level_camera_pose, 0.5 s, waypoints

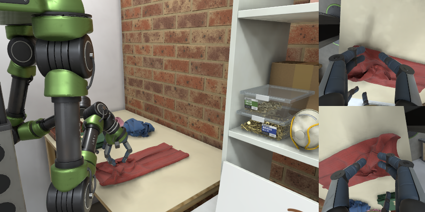R -175 494 908, 1 100 7, -96 3 -29, 26, tips 0 -22 145, 12 21 146, -12 21 147. L -287 498 1033, 1 100 0, 61 -1 79, 31, tips 0 25 145, 12 -23 147, -12 -23 146. Base. Camera 587, 0 27 96, 100 0 0
R456624477501600507404503471026t500500500i500500500m500500500 L428624508501600500561499579031t500500500i500500500m500500500 B500500500

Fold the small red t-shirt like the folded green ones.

R458625470500600500411500455026m500500499 L432625502501600500562499578031m500499500
